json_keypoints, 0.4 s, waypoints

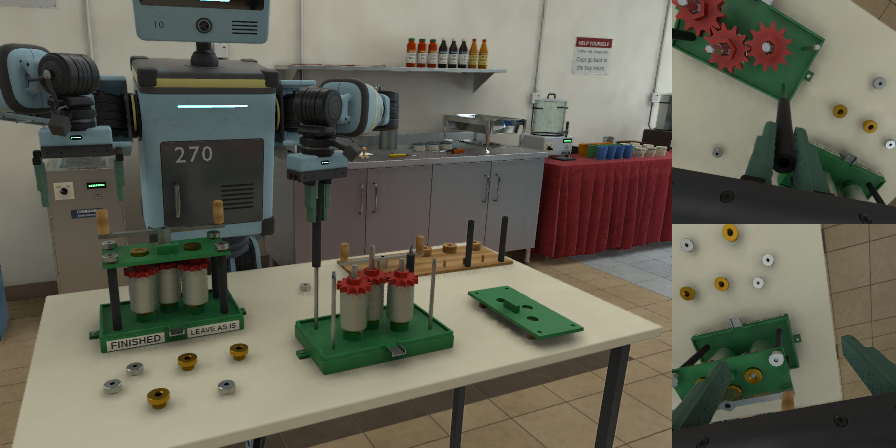R 442 -303 327, 0 1 -100, -1 -100 -1, 110. L 527 109 276, 0 -1 -100, 25 -97 1, 17. Base. Camera 1473 -272 540, -88 39 -27, 40 91 1
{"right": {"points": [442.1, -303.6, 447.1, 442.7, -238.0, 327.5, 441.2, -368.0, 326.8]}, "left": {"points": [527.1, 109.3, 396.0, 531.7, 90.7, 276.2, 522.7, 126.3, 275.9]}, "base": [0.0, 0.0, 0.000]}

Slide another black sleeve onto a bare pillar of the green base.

{"right": {"points": [442.2, -303.6, 446.9, 442.7, -237.9, 327.3, 441.3, -367.9, 326.6]}, "left": {"points": [527.3, 109.3, 314.2, 529.8, 98.7, 194.3, 524.9, 118.2, 194.2]}, "base": [-0.1, 0.1, 0.000]}
